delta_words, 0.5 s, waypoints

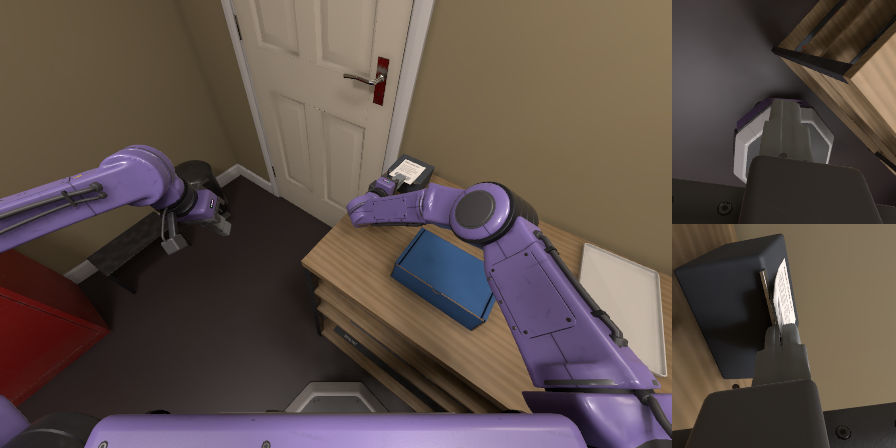R 201 538 599, 61 15 78, 9 -99 12, 0. L -252 451 340, 21 95 24, 98 -20 -5, 0. Base. Head 0 52. Camera 622, 0 79 62, 100 0 0

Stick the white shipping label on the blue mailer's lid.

R right 9 up 83 near 5 tipnear 8 ccw 1 tipleft 6 close 1 L right 0
